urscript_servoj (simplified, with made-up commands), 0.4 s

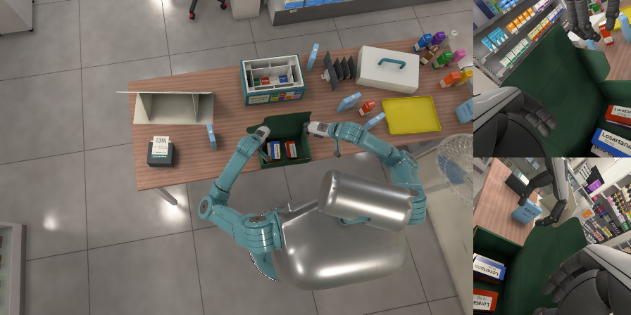R joints 40 33 -44 125 40 -79 5, 433 -91 1034, 19 -6 -98, 60 80 7, 19, tips 15 30 124, 21 64 125, 4 64 125. L joints 29 31 -31 118 42 -77 12, 446 118 1000, 0 -12 -99, -82 57 -7, 48, tips 15 -15 124, 21 -78 125, 4 -79 125. Torso joints 403. Base. Camera 4 325 2278, 29 -6 -96, -18 -98 0
right: servoj([0.6907, 0.5799, -0.7732, 2.1757, 0.6909, -1.3867, 0.0933])
right: rq_move(205)
right: set_thumb([0.015, 0.030, 0.124])
right: set_index([0.021, 0.064, 0.125])
right: set_middle([0.004, 0.064, 0.125])
left: servoj([0.4991, 0.5393, -0.5443, 2.0558, 0.7302, -1.3409, 0.2140])
left: rq_move(127)
left: set_thumb([0.015, -0.015, 0.124])
left: set_index([0.021, -0.078, 0.125])
left: set_middle([0.004, -0.079, 0.125])
set_torso([0.403])
set_base([0.000, 0.000, 0.0000])

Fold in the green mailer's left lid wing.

right: servoj([0.6238, 0.5481, -0.7732, 2.2207, 0.5586, -1.4356, 0.2670])
right: rq_move(203)
right: set_thumb([0.015, 0.029, 0.124])
left: servoj([0.6429, 0.5838, -0.5355, 1.9092, 1.0528, -1.3225, -0.1517])
set_base([0.000, 0.000, -0.0001])
